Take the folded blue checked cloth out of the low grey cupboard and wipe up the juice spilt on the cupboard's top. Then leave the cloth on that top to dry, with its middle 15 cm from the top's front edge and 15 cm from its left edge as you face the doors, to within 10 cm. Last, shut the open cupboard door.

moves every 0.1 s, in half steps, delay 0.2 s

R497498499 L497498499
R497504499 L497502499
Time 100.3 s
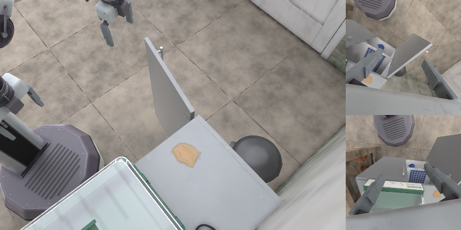C565 R397683331500600500549500587104e372598276 L454690415500600500549500587104e403597445

R497514499e501516502 L497514499e503516498
R497530499e501532502 L497528499e503532498
R497544499e501546502 L497542499e504546499
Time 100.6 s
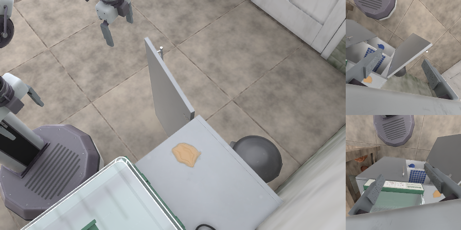C565 R398683331500600500549500587104e372598276 L454691415500600500549500587104e403597445

R497554499e506552501 L497552499e506550501
R496558498e507554500 L497558499e508554502
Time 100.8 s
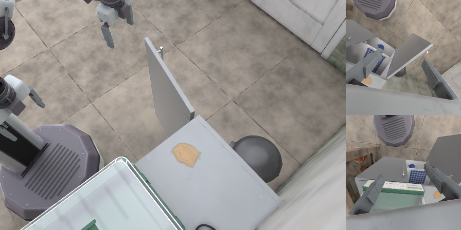C565 R397686331500600500549500587104e372601276 L454694415500600500549500587104e403600445

R496552498e504552499 L497552499e506550501
R497544499e503546501 L497542499e502546499
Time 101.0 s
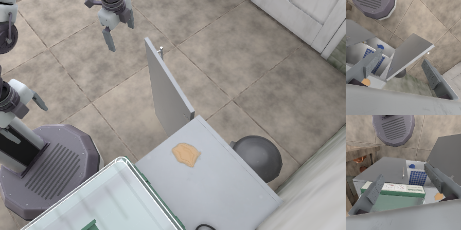C565 R398691331500600500549500587104e373606276 L454699415500600500549500587104e403605446

R497540499e501546502 L496540498e502544499
R497542499e501546502 L496542498e503546498
